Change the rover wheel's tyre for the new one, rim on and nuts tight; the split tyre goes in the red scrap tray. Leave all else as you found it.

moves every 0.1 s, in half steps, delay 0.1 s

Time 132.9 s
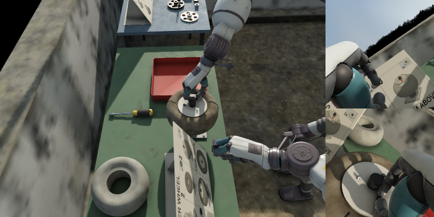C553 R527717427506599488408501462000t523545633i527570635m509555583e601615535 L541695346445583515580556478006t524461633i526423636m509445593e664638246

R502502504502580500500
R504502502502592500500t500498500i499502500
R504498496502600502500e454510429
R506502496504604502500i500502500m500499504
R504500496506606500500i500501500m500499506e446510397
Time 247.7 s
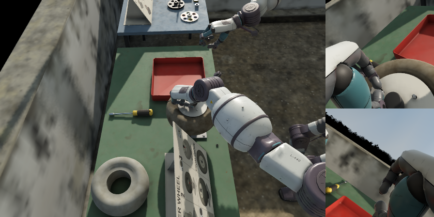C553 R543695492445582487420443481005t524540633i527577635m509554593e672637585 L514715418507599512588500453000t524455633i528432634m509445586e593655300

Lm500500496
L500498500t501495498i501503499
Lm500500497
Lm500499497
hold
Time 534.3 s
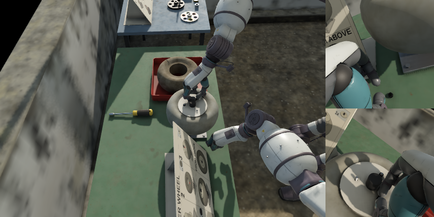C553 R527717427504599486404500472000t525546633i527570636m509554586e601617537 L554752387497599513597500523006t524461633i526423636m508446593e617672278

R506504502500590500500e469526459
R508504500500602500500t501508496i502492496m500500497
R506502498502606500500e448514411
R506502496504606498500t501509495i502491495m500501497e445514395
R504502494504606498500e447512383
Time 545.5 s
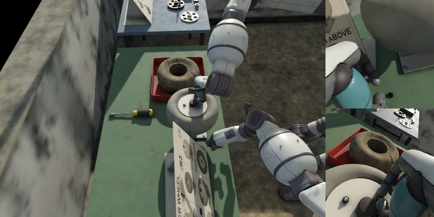C553 R529717426486599499496501600000t521546634i527571636m509555582e581629497 L554752387497599513597500523006t524461633i526423636m508446593e617672278

R498502508500416500500t502491500i499507500m500499504e524462565
R498500506500412500500t503488500i499508500m500500507e530466577
R498500504498410500500t503488500i499505500m500500507
R496500504496410502500t502495500m500500506e540480587
R496500504496412502500t500500499m500500504
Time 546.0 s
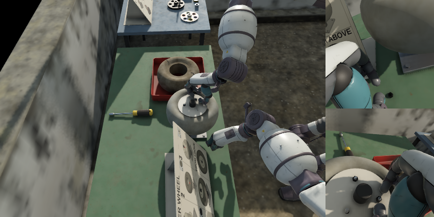C553 R528718427492599490423500563013t525533633i526580635m509555589e588622515 L554752387497599514597500523006t524461633i526423636m508446593e617672278

R498498502496422502500t499501500
R500498502496456500500t499501499i500498499e525496545
R500500500498486500500t500504499i501495498m500500498
Rt500507498i501493497m500499496
Rt500501501i500502501m500500501
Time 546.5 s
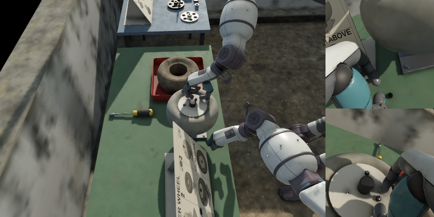C553 R528718427497599487403500523009t524536632i526577634m509555591e595619528 L554751387496599513597500523006t524461633i526423636m508446593e617672278

Rt500499501
Ri500502502
R496500500498480500500t500502500i500495500
R494500498498452500500t500505500i500495500
R494500500500438500500t500505500i500495500e523494535
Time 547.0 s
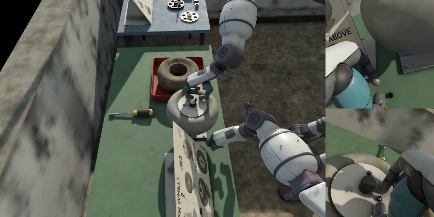C553 R528718427497599486402500518009t524537633i527577636m509555593e596619530 L554751387497599513597500523006t524461633i526423636m508446593e617672278

R494500500498434500500t500504500i501495500e521482527 Le500500500
R496500498498452500500i501495500
Rt500503500i501495500
Rt500503500i500495500
Rt500504500i500496500
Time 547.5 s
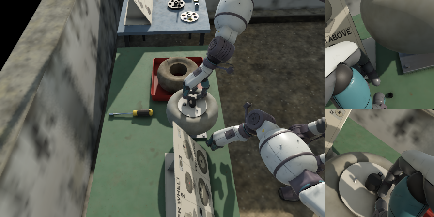C553 R527718427504599487403500474000t524543633i528569636m509555593e600617535 L554751387496599513597500523006t524461633i526423636m508446593e617672278

Rt500500499i500499499
R502502500498502500500t501503498i501496497m500500498
Rm500500497
Rt500504499i501494498
Rm500500497
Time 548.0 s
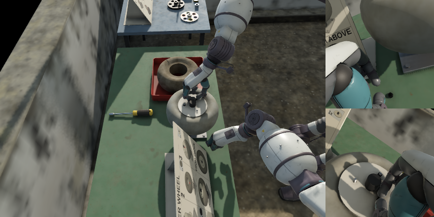C553 R527718427504599486403500475000t524544633i527568636m509555591e600617536 L554752387497599513597500523006t524461633i526423636m508446593e617672278

Rt500505498i501493497
R502500500500502500500m500500498
Rt501506497i502492496m500500498
R502502502502520500500
R504502502502548500500t501507497i502491495m500500498e486510482
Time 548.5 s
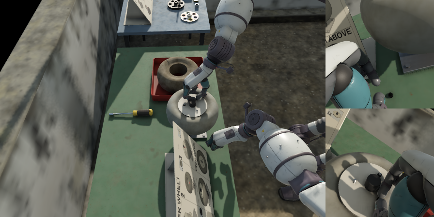C553 R527718427503599486403500476000t524544633i527568636m509555588e600617536 L554752387497599513597500523006t524461633i526423636m508446593e617672278

R506502500500566500500
R506502500500570500500t501509496e471512455
R504502500502552500500i501490494m500500499
hold
R502502500t503510495i502488493m500500499
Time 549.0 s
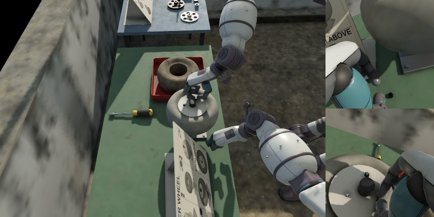C553 R527717427496599485404500528000t522544633i527569636m509555586e595620529 L554752387497599513597500523006t524461633i526423636m508446593e617672278

hold
Ri502489493m500500499
R502502500t501505498i500495497
R504502502t499500500i499500500m500500501
Rt500499500i500501500m500500501
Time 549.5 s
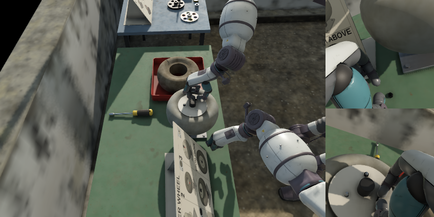C553 R528717427496599486404500528000t523544633i527569636m509555584e595620528 L554752387497599513597500523006t524461633i526423636m508446593e617672278

Ri500501500
R502502502500496500500t500497500i500501500
R500500502500492500500t500497500i500502500
R500500500500492500500t500494500i499506500m500500501
Rt501492500i499512499m500500504
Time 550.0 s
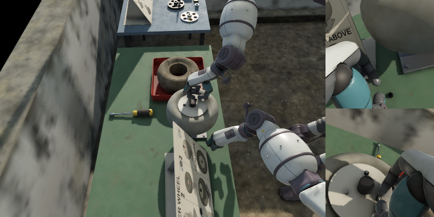C553 R528718428497599486403500524001t523542633i527571636m509555585e596620529 L554751387497599513597500523006t524461633i526423636m508446593e617672278

Rt501494500i499509499m500500505
Rt501498500i499504499m500500505
Rt501501500m500500504
Ri500499500
hold
hold
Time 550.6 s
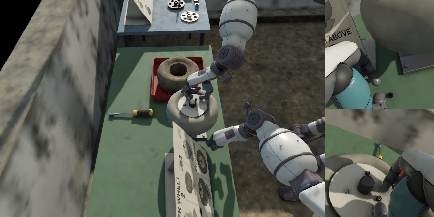C553 R528718427497599486403500524011t524536633i526580635m509555593e596620529 L554751387497599513597500523006t524461633i526423636m508446593e617672278

R498500500500480500500t500501500i500498500e508492512
R496500498500460500500t500504500i501495500
R494500500500452500500
R496502502498456500500i501495500e517496528
R498500500498472500500t500502500i500495500
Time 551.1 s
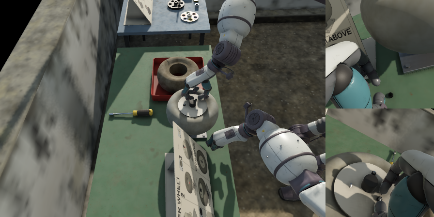C553 R527718427501599487400500496005t524540633i527576635m509555593e598619533 L554751387496599513597500523006t524461633i526423636m508446593e617672278

Rt500502500i500495500
Rt500503500i500495500
R500502500498502500500t500504500i501495500
Rt500504500i501495500
Rt500504500i500500499
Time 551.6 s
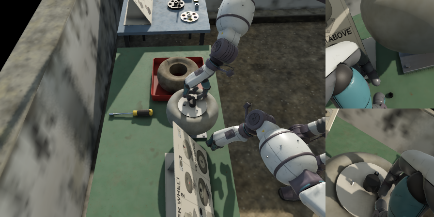C553 R527718427501599486401500488000t524544633i527569636m509555593e600619535 L554752387497599513597500523006t524461633i526423636m508446593e617672278

Rt500500499i500499500
R502502500500502500500t500503498i500496498m500500499
Rm500500498
Ri501495498m500500497
Rt501504499m500500497
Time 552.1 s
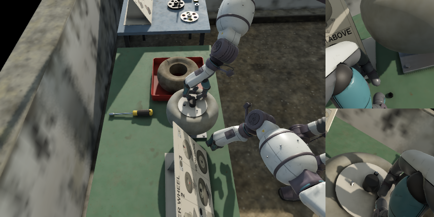C553 R527718427501599485401500489000t524545633i527569636m509555591e600619535 L554752387497599513597500523006t524461633i526423636m508446593e617672278

R502502500500506500500t501504498i501494497m500500497
R504502500502532500500t501505498e488502482
R506502500502560498500
R506502500500576498500t501506497i502493496m500500498e466506445
R506502498502576500500
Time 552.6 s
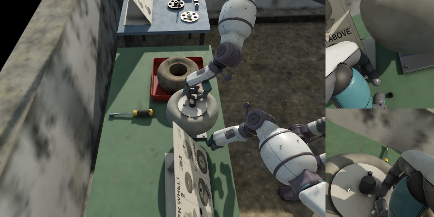C553 R528718427498599485402501520000t524545633i527569636m509555588e597620531 L554752387497599513597500523006t524461633i526423636m508446593e617672278

R504502498504548502500
Rt502508496i501491495m500500499
R500502498
hold
Rt502507497i501493496m500500499
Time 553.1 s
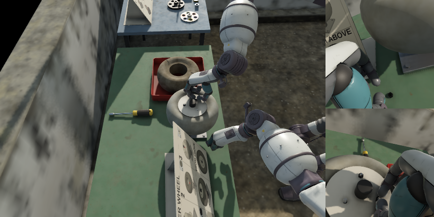C553 R528717427493599487412500547000t523544633i527569636m509555586e592621523 L554751387497599513597500523006t524461633i526423636m508446593e617672278

Rt501502499i501497499
R502502500t500499500i501500500m500500501
Ri500501500m500500501
R500502500500494498500t500498500i500502500
R498500498500472500500t500498500e513492522
R498498500498454500500t500496500i500504500
R500498504498466500500t501493500i499509500m500500502
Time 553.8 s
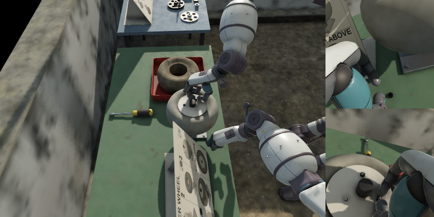C553 R528718427495599487408500539000t523543633i528571636m509555586e593620525 L554752387497599514597500523006t524461633i526423636m508446593e617672278

Rt501493500i498510499m500500504
R498500500t501496500i499506500m500500505
R498500498500498500500t500499500i499502500
Rm499500503
hold
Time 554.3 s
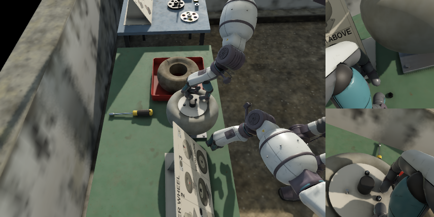C553 R528718427497599486403500524011t524536633i526580635m509555591e596620529 L554752387497599513597500523006t524461633i526423636m508446593e617672278

hold
R500484500t501497500i500503500 L500508506500490500500t500499500i500501500
R500466500t501493500i499507500e504478502 L498520510500480500500t500497499i500503499m500500498
R500446506500500502500t501490502i499510500e512466508 L498530514500476500500t500499500i500502500m500500499
R504438518500498504500t499489503i498511502e523466523 L500534512500478500500t500498499i500502499
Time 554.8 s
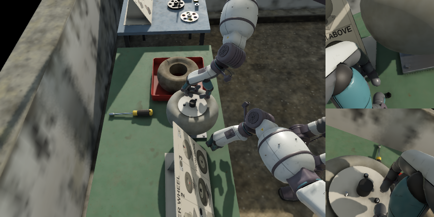C553 R528714427497599486403500523015t524534633i526583635m508555593e596618530 L554753388496599514595500530005t524460633i526424635m508446593e615674280

R515448552502490514500t496489509i497511508e544476555 L502530508498488500500t501496498i501504498m500500497
R524464585507484522500t496489513i497510513e566488588 L500522502498496500500t500499500i500499500m500500501
R529476603507482528500t498491514i498510516e583506606 Lt500501501i500499501
R531488607505480530500t501491511i499508511e595526611 L502506502
R531488609505478530500t503489506i500510505e609534611
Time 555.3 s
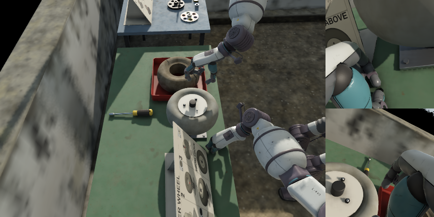C553 R532702444482598489402484513041t521516647i522601649m508555593e611613547 L553760390495599513592500540001t525457632i527425635m508446592e613680285

R531490609507480528500t503491503i500507501e619540607
R529492605507480528500e625546597
R527494599505482528500t502497500
R524492589505484524500t498499500e626562577
R522496579505484520500t497499500
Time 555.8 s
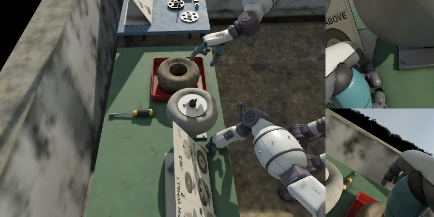C553 R538698470461591490409460495057t524505653i521611654m508555593e643624575 L553760390494599513592500540003t524459633i527425636m508446593e613679285

R516494568502488518500t497500500
R513496554500490516500
R509498540500492512500
R505500528502494506500 L500500500
R502498514
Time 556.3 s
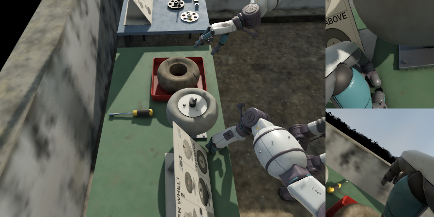C553 R543696489446583487419444482058t522504653i521611654m508555593e668635585 L553760390494599513592500540003t524459633i527425636m508446593e613680285

R500500504500500502500
R500500500
hold
hold
hold
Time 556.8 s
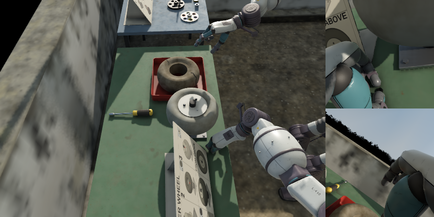C553 R543696491445582487420443481058t521504653i521611654m508555593e670636586 L553760390494599513592500540003t524459633i527425636m508446593e613680285

Lt500496500i500504500
Lt500495500i501505500
Li501505500
Lt500496500i501505500
Lt500502500i500501500
L500500500500498500500t500499499i500503498m500500499
